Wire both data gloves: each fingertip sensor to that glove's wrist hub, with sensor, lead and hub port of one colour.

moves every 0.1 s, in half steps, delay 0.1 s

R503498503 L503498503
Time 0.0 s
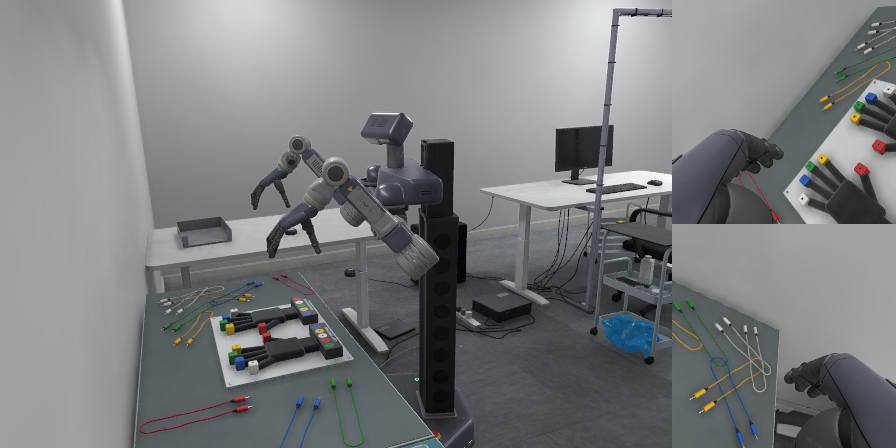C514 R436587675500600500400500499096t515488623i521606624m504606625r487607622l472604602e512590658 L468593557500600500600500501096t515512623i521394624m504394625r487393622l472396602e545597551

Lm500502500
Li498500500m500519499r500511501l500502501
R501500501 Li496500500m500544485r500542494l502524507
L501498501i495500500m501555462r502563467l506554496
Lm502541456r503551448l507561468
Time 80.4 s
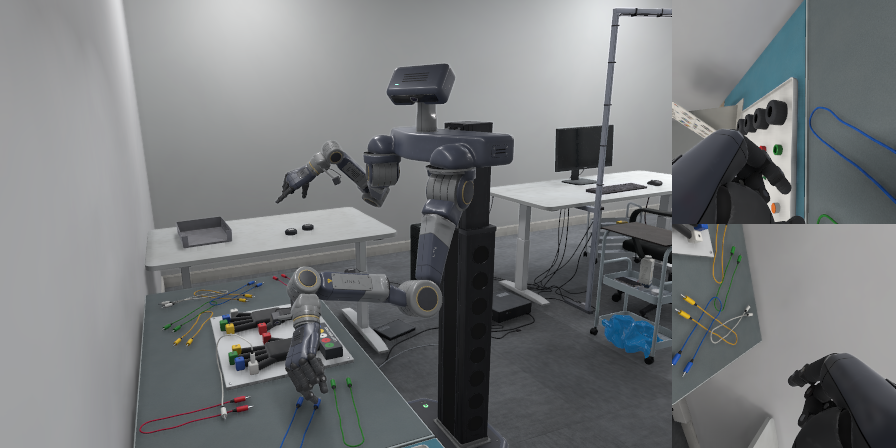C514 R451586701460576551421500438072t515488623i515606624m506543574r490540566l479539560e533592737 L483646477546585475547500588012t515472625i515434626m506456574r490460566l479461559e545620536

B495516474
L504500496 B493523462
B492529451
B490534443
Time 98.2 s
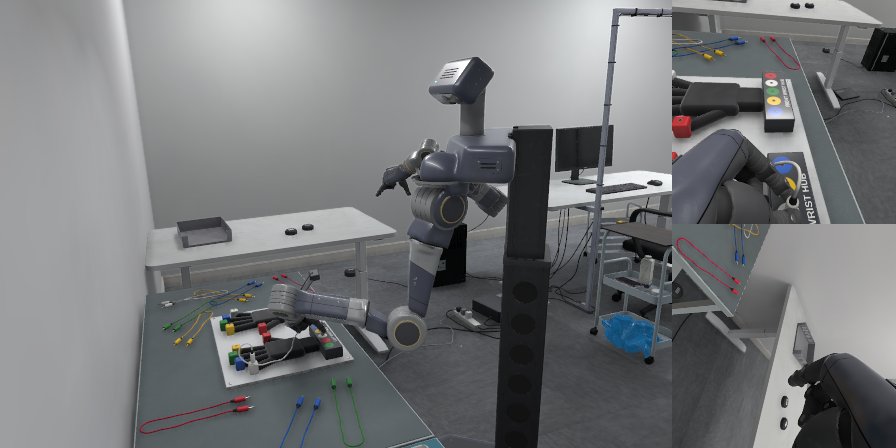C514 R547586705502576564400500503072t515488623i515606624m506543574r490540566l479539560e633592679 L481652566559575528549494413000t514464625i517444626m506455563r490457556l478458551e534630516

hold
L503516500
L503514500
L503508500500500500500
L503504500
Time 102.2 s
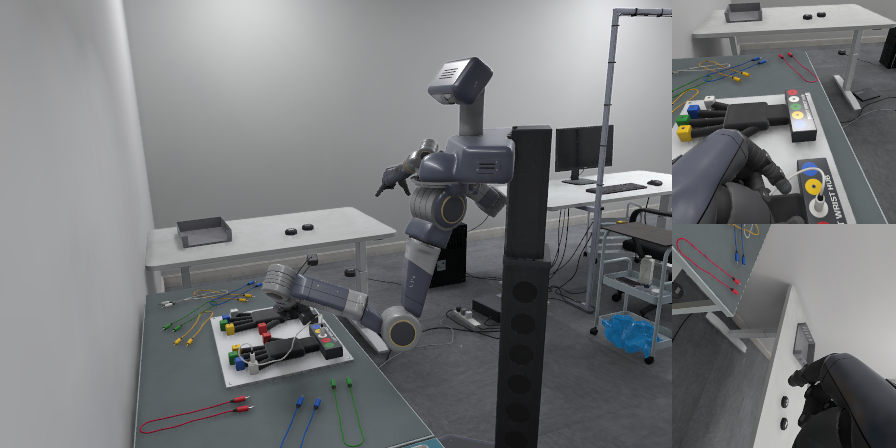C514 R547587705502576564400500503072t515488623i515606624m506543574r490540566l479539560e633592679 L474639556548583530553500415012t515472624i515434626m507457574r490460566l479461560e530628512

B485524527
L502500490501500501500 B478535539
B472543549
B469549554
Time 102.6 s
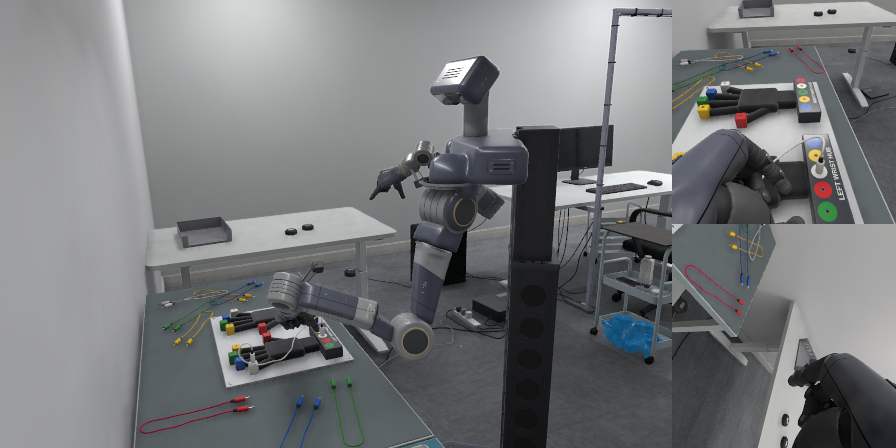C514 R539587691497577564400500495072t515488623i515606624m506543574r490540566l479539560e627592671 L477639537545583532559499419012t515472624i515434626m507457574r490460566l479461560e537628497

L501498499 B468550556
B469548555
B472543550
B477537542
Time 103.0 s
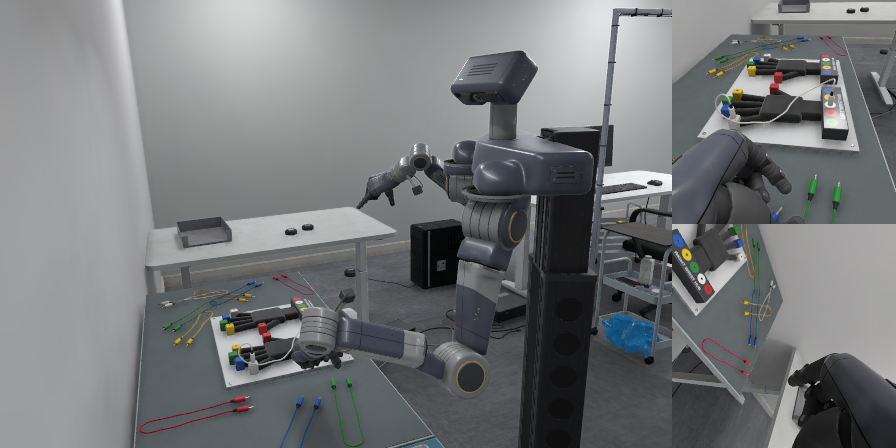C514 R526586653486576563402500478072t515488623i515606624m506543574r490540566l479539560e616592651 L492639492539583540572500430012t515472624i515434626m507457574r490460566l479461560e557628463

B483527531
B490516518
B497507508
B499510510
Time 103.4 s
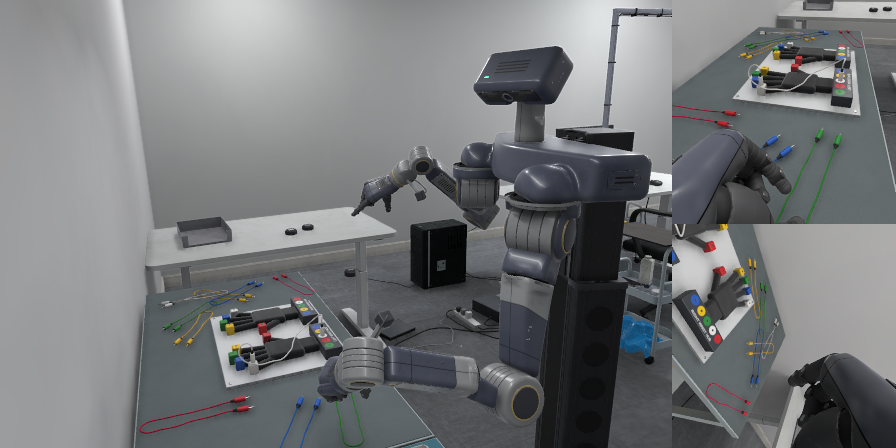C514 R522586631480576562405500469072t515488623i515606624m506543574r490540566l479539560e611592638 L504639467534583544578501438012t515472624i515434626m507457574r490460566l479461560e571628446

B496522522
B492537535
B490548545
B488555551
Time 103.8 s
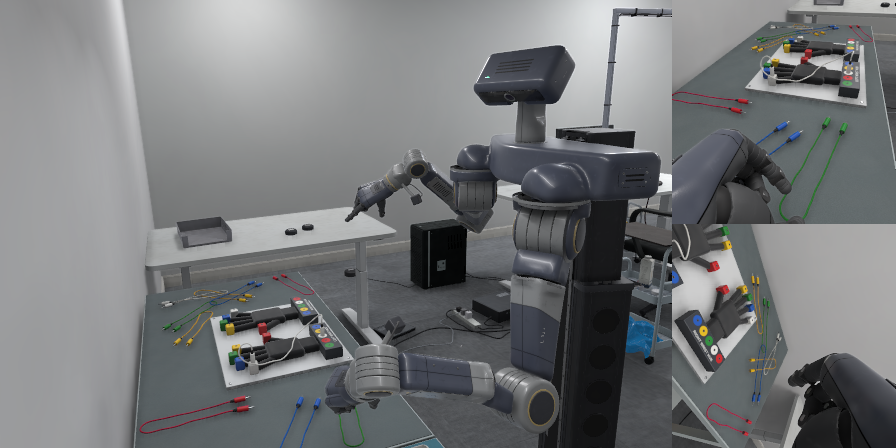C514 R516588620476577559407500463072t515488623i515606624m506543574r490540566l479539560e605592629 L508639454532583545582499443012t515472624i515434626m507457574r490460566l479461560e578628435

B487558555
B487557555
B488553551
B489546544
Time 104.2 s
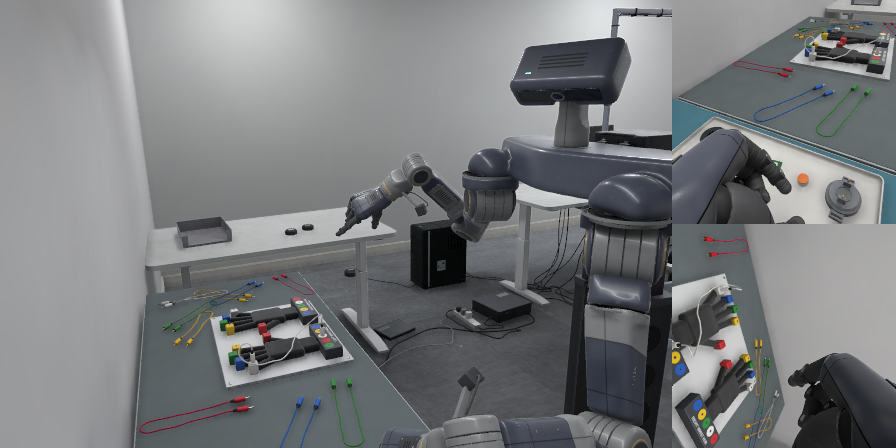C514 R508586576467576555415500448072t515488623i515606624m506543574r490540566l479539560e594592602 L528639411524583551590500457012t515472624i515434626m507457574r490460566l479461560e599628406

B492536535
B495523523
B498510510
hold
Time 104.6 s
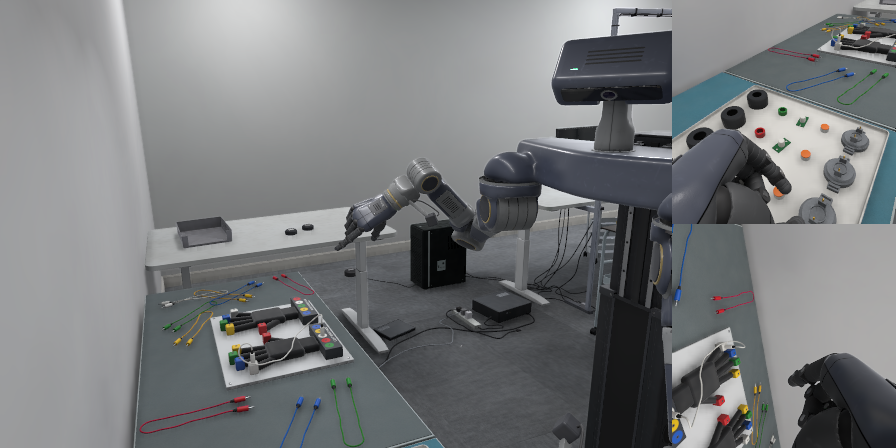C514 R508586549461576552420500439072t515488623i515606624m506543574r490540566l479539560e589592583 L544639387518583553594501467012t515472624i515434626m507457574r490460566l479461560e616628389

hold
hold
hold
hold
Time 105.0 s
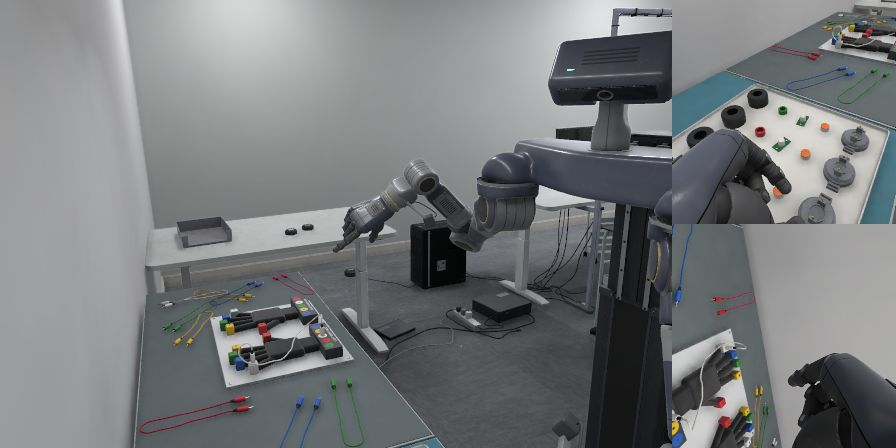C514 R506587549461577551421500439072t515488623i515606624m506543574r490540566l479539560e589592583 L544639387518583553595500468012t515472624i515434626m507457574r490460566l479461560e616628389

hold
hold
hold
hold
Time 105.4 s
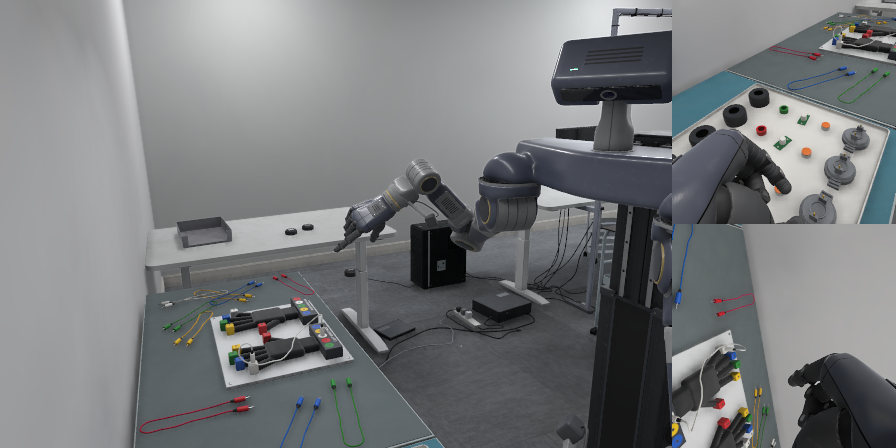C514 R507586548461576551421500439072t515488623i515606624m506543574r490540566l479539560e589592583 L545639386518583553595500468012t515472624i515434626m507457574r490460566l479461560e617628389

R492514485501508501500t500503501i500497501e472516490 L510490493494498503500
R482532471504516502500t500511501i500489501e444530480 L521478484486496505500
R471546456505522503500t500511501i500489501e425526476 L528468475477494507500
R463556444507528505500t500513500i500487500 L534462469473492508500
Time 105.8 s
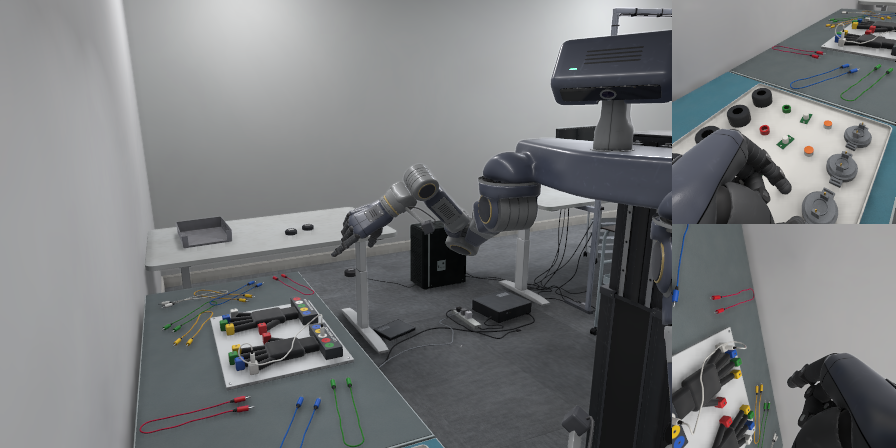C514 R505590545463576554418500443065t515492624i515601625m506543574r490540566l479539560e583595581 L547636385516586549595500469012t515472624i515434626m507457574r490460566l479461560e618628389

R458562435508530506500t500511500i500487500 L542458465470490508500
R456564432510532505500t500513500i500487500 L545456463467490508500
R454566431510532505500t500514500i500487500 L546454461467492508500
R454566431510530505500t500512500i500488500 L546454461467492508500e519494483
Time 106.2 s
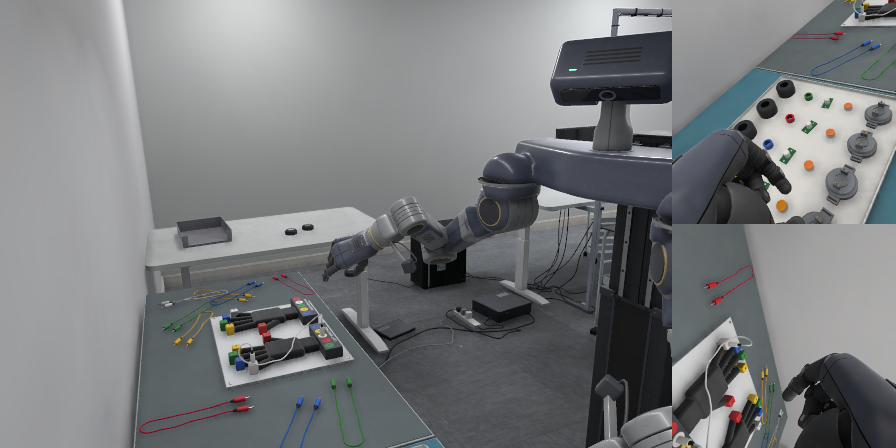C514 R496604532475571566407501464041t515507624i516583625m506543574r490540566l479539560e561598572 L555628376507596528597500476012t515472624i515434626m507457574r490460566l479461560e621629389

R454566434508530503500t500510500i500488500 L546454459466490507500e530488473
R454566434508530503500t500509500i500490500 L548454460467490505500e537484467
R454568434508530503500t500509500i500496500 L548454460467492505500e540482464
R454570437507528502500t500499500 L546454459466492504500e546480464
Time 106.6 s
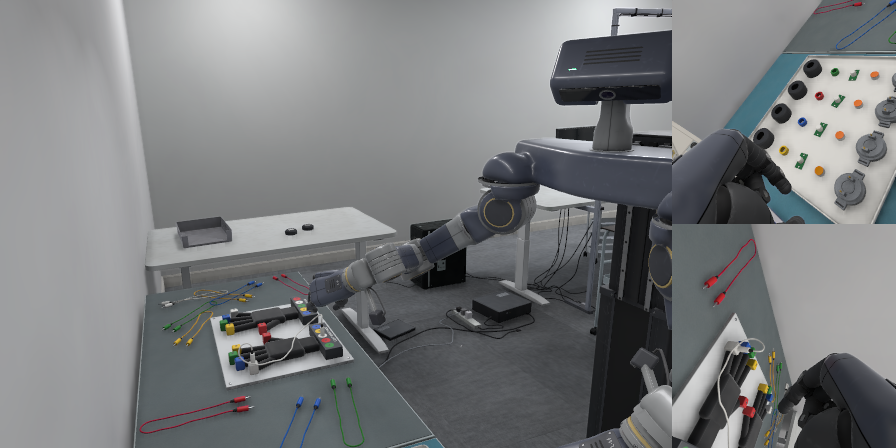C514 R485619518490566575401500487020t515521624i516569625m506543574r490540566l479539560e542602554 L564618366500600502599500483012t515472624i515434626m507457574r490460566l479461560e627627384

R454570439508528500500t501510498i501488497m500500499r500500498l500500499 L545456460466490504500e550476466
R455572441508528500500t500503500i499497500m500500501r500500499 L546456461466490504500e554474468
R459574448506526500500t501514497i501489497m500500499r500500499 L543458464467492502500e554472470
R463572455504524499500t499498501i499504502m500500501r500500501 L539460465470492503500e548474479
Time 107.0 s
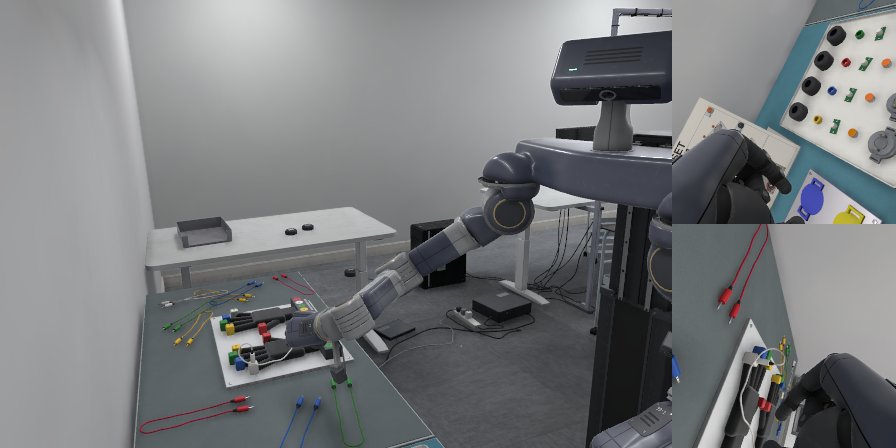C514 R476634504508560580400500510008t516529624i516561624m506543573r490540565l478539559e532604531 L574608356498597476600500491012t515472624i515434626m507457574r490460566l479461560e638622377

R468570464504522499500t499498501i499504501l501500501 L539460468470492503500
R475572475504518499500 L539460468469492501500
R484566488501514499500t500498500 L536460468470492500500
R494552500 L534462469470492500500e509494495
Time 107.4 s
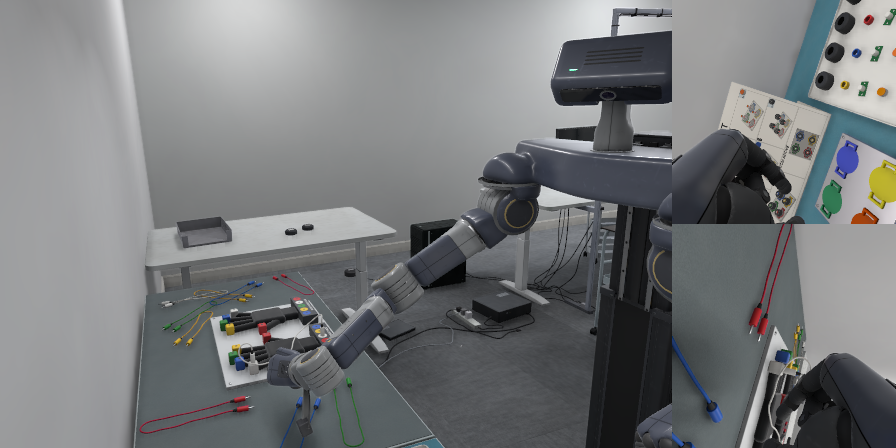C514 R469650495523556580404500527010t515529625i515564625m506543574r490540566l479539560e529602508 L582599347498589454600500497012t515472624i515434626m507457574r490460566l479461560e646618374

R500534506499502501500 L530466476473492500500e504498499
R501516507 L522474486482494500500
L512482492489496499500
L506492497494498500500
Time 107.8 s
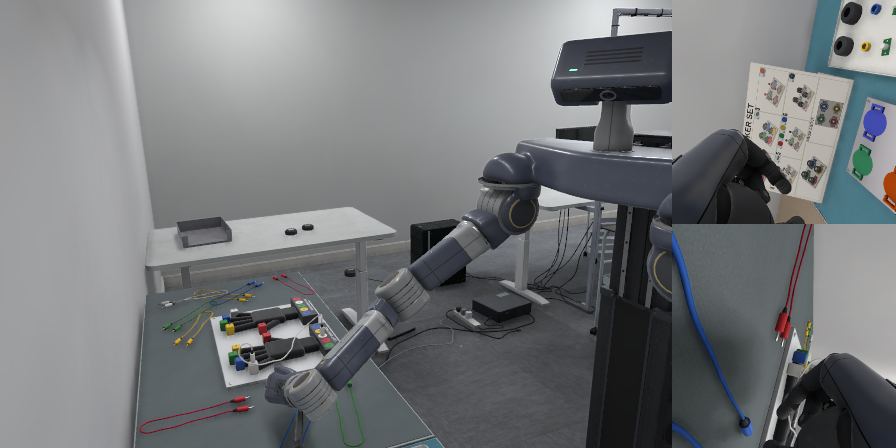C514 R468658495525555579405499531011t515528624i515565625m506543575r490540566l479539560e531602501 L589591341501578438600500502012t515472624i515434626m507457574r490460566l479461560e648617373

hold
hold
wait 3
R501500504
R500500506 L501498504
